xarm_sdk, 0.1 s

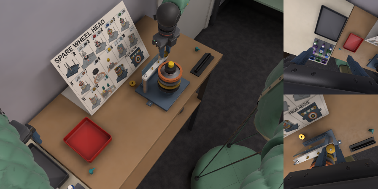R 588 -74 1008, 0 -1 -100, -35 -94 1, 27. L 708 594 1185, 0 0 -100, 0 -100 0, 110. Camera 298 659 1903, 26 -47 -84, -88 -47 -1
right.set_servo_cartesian([588.0, -73.8, 1007.8, 179.6, 0.0, -20.7])
right.set_gripper_position(208)
left.set_servo_cartesian([708.4, 594.1, 1185.3, 179.9, 0.1, 0.0])
left.set_gripper_position(850)

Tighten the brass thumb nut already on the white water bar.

right.set_servo_cartesian([587.8, -73.5, 1007.5, 179.6, 0.1, -19.9])
right.set_gripper_position(0)
left.set_servo_cartesian([708.8, 593.3, 1185.1, 179.9, 0.1, 0.0])
